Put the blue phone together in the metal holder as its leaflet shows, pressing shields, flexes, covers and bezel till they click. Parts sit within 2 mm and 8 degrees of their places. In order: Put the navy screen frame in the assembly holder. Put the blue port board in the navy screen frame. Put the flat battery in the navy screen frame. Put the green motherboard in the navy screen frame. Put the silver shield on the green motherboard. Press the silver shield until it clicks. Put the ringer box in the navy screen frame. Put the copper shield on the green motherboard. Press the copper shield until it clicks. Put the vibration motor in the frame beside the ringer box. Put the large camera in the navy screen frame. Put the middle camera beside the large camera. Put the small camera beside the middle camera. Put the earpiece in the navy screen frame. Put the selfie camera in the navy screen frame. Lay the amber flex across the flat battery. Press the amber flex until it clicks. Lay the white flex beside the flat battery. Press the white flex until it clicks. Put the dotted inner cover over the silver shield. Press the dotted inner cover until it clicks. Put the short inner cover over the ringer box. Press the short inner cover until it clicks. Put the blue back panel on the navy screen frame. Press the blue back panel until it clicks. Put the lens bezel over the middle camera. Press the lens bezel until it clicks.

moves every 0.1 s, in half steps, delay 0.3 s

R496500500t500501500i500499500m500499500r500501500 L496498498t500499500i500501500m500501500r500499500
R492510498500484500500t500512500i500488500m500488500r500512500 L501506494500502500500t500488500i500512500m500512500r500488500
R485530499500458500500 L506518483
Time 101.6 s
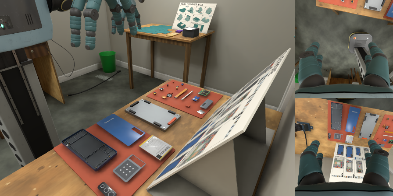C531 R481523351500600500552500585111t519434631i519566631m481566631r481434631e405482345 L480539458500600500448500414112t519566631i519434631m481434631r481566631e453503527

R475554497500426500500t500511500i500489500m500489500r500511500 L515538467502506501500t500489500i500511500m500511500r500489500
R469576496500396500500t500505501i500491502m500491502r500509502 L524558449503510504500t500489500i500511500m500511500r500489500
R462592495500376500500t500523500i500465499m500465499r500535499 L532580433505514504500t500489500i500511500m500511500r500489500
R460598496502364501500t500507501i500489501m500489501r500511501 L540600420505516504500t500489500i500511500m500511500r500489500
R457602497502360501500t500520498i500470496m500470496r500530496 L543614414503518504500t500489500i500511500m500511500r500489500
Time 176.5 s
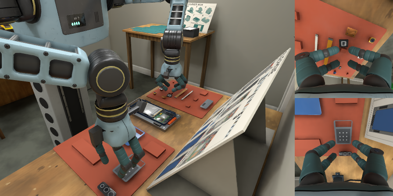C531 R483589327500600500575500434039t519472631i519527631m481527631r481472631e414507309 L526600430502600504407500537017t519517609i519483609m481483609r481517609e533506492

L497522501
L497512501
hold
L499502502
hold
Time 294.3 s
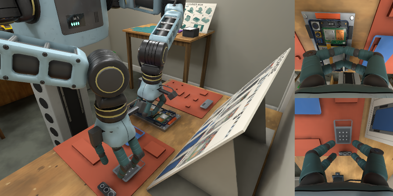C531 R483589327500600500575500434039t519472631i519527631m481527631r481472631e414507309 L501599384494600506436501423000t519506609i519494609m481494608r481506609e525520451

hold
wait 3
L500498504
hold
hold
L501500503
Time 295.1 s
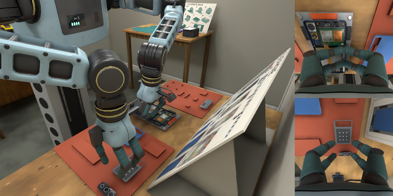C531 R483589327500600500575500434039t519472631i519527631m481527631r481472631e414507309 L501599384493600506435500424000t519506609i519494609m481494608r481506609e525520451

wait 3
L499502502
L499506502
L498510504
L498510504
L498508504
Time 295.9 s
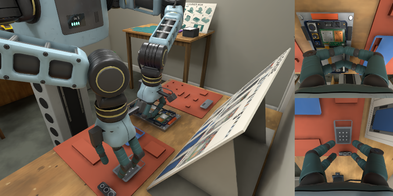C531 R483589327500600500575500434039t519472631i519527631m481527631r481472631e414507309 L501599384493600506435500424000t519506609i519494609m481494608r481506609e525520451

hold
hold
L499500502
hold
hold
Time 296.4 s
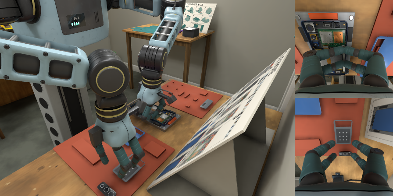C531 R483589327500600500575500434039t519472631i519527631m481527631r481472631e414507309 L501601384493600506435500424000t519506609i519494609m481494608r481506609e525521451

Lt500498499i500503498m500503499r500498499
Lt500500501i500499500m500499500r500501500
Lt500505500i500496500m500495500r500505500
Lt500505500i500496500
Lm500497500
hold
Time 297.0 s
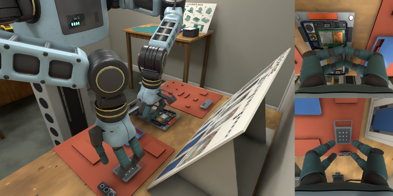C531 R483589327500600500575500434039t519472631i519527631m481527631r481472631e414507309 L501601384493600506435500424000t519507609i519492609m481493609r481507609e525521451

L499496502
L499492502
L499490502
hold
hold
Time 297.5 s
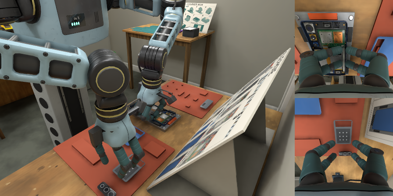C531 R483589327500600500575500434039t519472631i519527631m481527631r481472631e414507309 L501601384493600506435500424005t519511609i519490609m481490609r481511609e525521451

hold
hold
L498496508502530501500t500495500i500505500m500505500r500495500
L498494514504562502500
L498494519504592502500t500495500i500505500
L497494521504606502500t500500499i500501499m500501499r500499499
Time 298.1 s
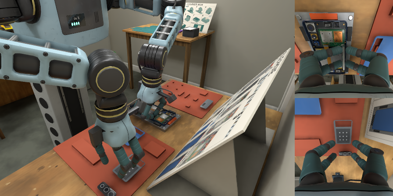C531 R483589327500600500575500434039t519472631i519527631m481527631r481472631e414507309 L501600384493600506435500424005t519511609i519490609m481490609r481511609e525520451

L496496522504614500500t500498499i500503498m500503498r500497498
L497498525506616501500
L495498524506618501500
L495498524506618501500
L495498524505620498500
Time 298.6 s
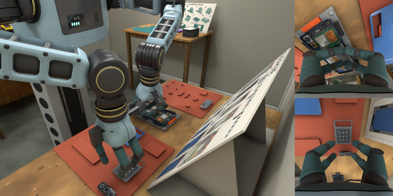C531 R483589327500600500575500434039t519472631i519527631m481527631r481472631e414507309 L501599387497599511405501470000t519507609i519493609m481493609r481507609e525519450

L495500524505614498500e500476496
L498504519503584499500
L498510513503548499500
L499514506
L498516504t500499499m500502499r500498499
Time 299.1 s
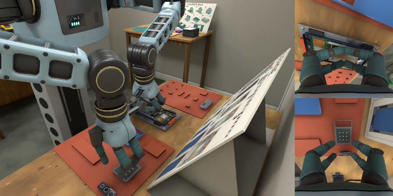C531 R483589327500600500575500434039t519472631i519527631m481527631r481472631e414507309 L500599391508599513412501548000t519506609i519494609m481494609r481506609e525515449

L499516502
L498518504t500498499i500504498m500504498r500496498
Lt500495497i500508495m500508494r500492494
Lt500493496i500511493m500511491r500489491
L501512503
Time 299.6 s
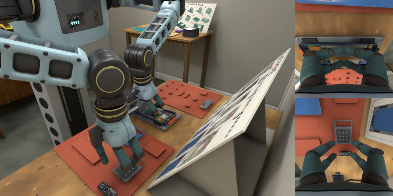C531 R483589327500600500575500434039t519472631i519527631m481527631r481472631e414507309 L500601393511599512424501565000t519506608i519494608m481494609r481507609e525515449

hold
hold
R502488505 L501490503t500495497m500510492r500490492
R506482510 L506470507t500501500i500503498m500503496r500497496
R518492522 L532452522500496500500t500512503i500489503m500490501r500510501
R526512534 L563440541497494501500t500520504i500480504m500480503r500520503
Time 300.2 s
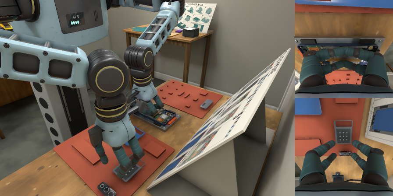C531 R483589327500600500575500434039t519472631i519527631m481527631r481472631e414507309 L500602392510599511424501565000t519505606i519495606m481495608r481505608e525515449

R524530533 L602446564496492503500t500518503i500480503m500480503r500519503
R517536524 L630458580496492505500r500514502
R507528512 L647468587495490506500
R502516505501500498500 L651474592493490506500i500497500
L653478593493488506500
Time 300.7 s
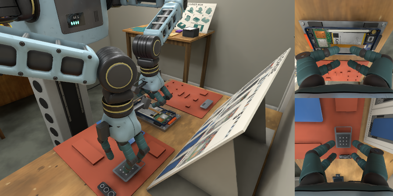C531 R487590330500600500575500434039t519472631i519527631m481527631r481472631e419507309 L508594397510599510423501563025t519522611i519481610m481481610r481520610e529510457

L656482596493490506500
L658488597493490506500
L656492596494490504500
L648496590494490504500
L633498583495490502500
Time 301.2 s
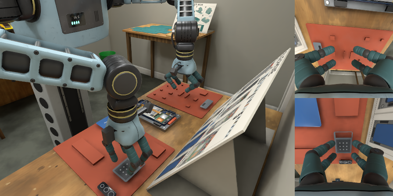C531 R488593332500600500575500434039t519472631i519527631m481527631r481472631e420508309 L541589416504600506418500558036t519526611i519474611m481474611r481526611e533507486

L610500567495492502500
L582500552497494501500
L549500532
hold
L508498506
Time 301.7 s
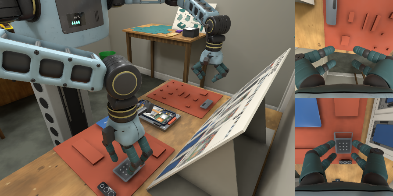C531 R488593332500600500575500434039t519472631i519527631m481527631r481472631e420508309 L566588431500600502415499553036t519526611i519474611m481474611r481526611e532508494

hold
hold
hold
hold
hold
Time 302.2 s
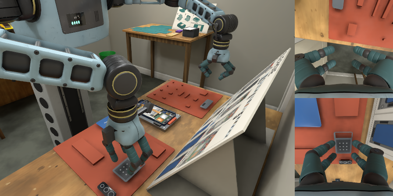C531 R488593332500600500575500434039t519472631i519527631m481527631r481472631e420508309 L573588435500600501414499551036t519526611i519474611m481474611r481526611e532509495

L496500498
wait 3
L497498501
hold
hold
R497508501
R496520503
R496528503
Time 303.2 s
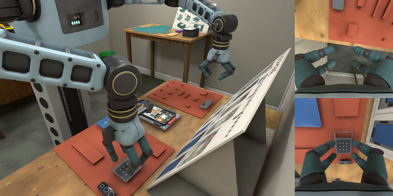C531 R488593332500600500575500434039t519472631i519527631m481527631r481472631e420508309 L573588434500600501414499551036t519526611i519474611m481474611r481526611e532509495

R497530501
R497522501
R497514501
hold
hold
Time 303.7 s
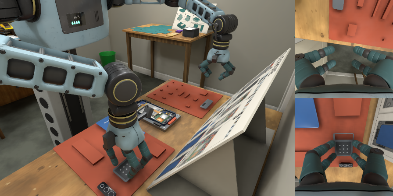C531 R488598332500600500575500434039t519472631i519527631m481527631r481472631e422510310 L573588434500600501414499551036t519526611i519474611m481474611r481526611e532509495

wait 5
R498500499
hold
hold
R497500501t500505500i500496500m500496500r500504500
hold
Ri500496500
Rt500504500i500496500m500496500r500504500
Rt500499500i500496500m500496500r500504500
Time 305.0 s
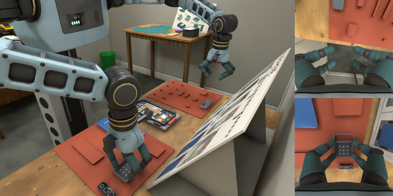C531 R487599332500600500575500434038t519473631i519527631m481527631r481473631e422510310 L573588434500600501414499551036t519526611i519474611m481474611r481526611e532509495

Ri500501500m500501500r500501500
Rt500503499i500495499m500495499r500504499
Rt500505499i500493498m500494498r500507498
hold
R497492501
R500486500
R500478500
R499476502
R499482502
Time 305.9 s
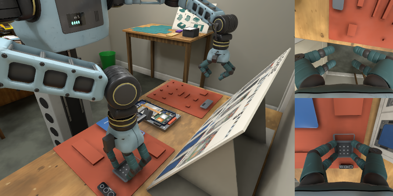C531 R487598332500600500575500434032t519476631i519524631m481524631r481476631e422510310 L573588434500600501414499551036t519526611i519474611m481474611r481526611e532509495

hold
hold
hold
hold
R499480502
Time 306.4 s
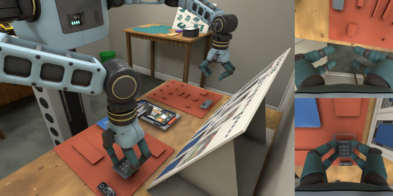C531 R488595332500600500575500434032t519476631i519524631m481524631r481476631e421509309 L573588434500600501414499551036t519526611i519474611m481474611r481526611e532509495

R501460507
R514436531
R527422559
R547428593e569470517
R559446619500498500500 Le503496495
R568472636
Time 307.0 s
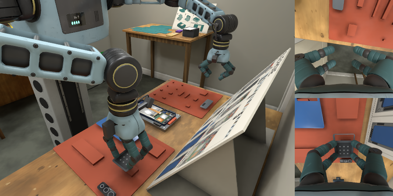C531 R489587335500600500575500434032t519476631i519524631m481524631r481476631e421507310 L572588434500600501414499551036t519526611i519474611m481474611r481526611e532509495

R571496644502498501500
R570518646502498501500
R569536643
R564546636501498498500
R558548625
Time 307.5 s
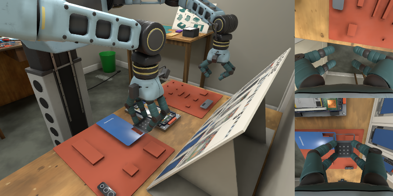C531 R501581357500600500576500435032t519476631i519524631m481524631r481476631e438504315 L573588434500600501414499551036t519526611i519474611m481474611r481526611e532508495

R542550593
R525550559e542526547
R511538527
hold
hold
